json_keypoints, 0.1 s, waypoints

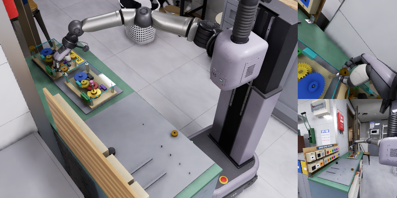R 626 -460 104, 1 0 -100, 100 2 1, 19, tips 12 22 104, 20 53 106, 5 55 105, -9 36 47. Base. Camera 845 648 1054, -35 -58 -74, -85 52 0
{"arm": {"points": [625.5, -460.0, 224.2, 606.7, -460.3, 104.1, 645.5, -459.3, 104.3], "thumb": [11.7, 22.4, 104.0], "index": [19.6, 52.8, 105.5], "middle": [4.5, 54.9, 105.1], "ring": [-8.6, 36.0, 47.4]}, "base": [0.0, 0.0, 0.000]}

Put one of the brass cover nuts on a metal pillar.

{"arm": {"points": [623.5, -459.2, 221.2, 613.6, -458.4, 101.0, 638.0, -457.8, 101.5], "thumb": [13.5, 41.6, 97.8], "index": [18.0, 42.5, 102.2], "middle": [4.4, 44.6, 101.3], "ring": [-8.6, 36.0, 47.3]}, "base": [0.0, -0.4, 0.000]}
